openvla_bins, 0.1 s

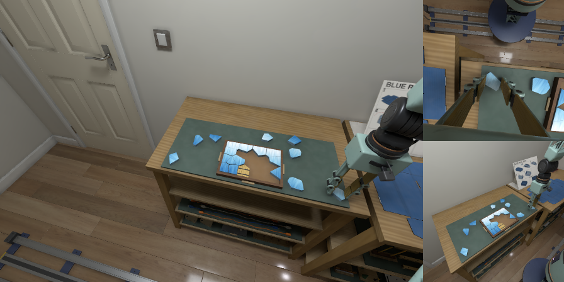R 471 178 695, 0 68 73, -96 -21 20, 47. Camera 674, 0 -68 -73

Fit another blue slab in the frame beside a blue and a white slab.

128 125 125 128 128 128 59
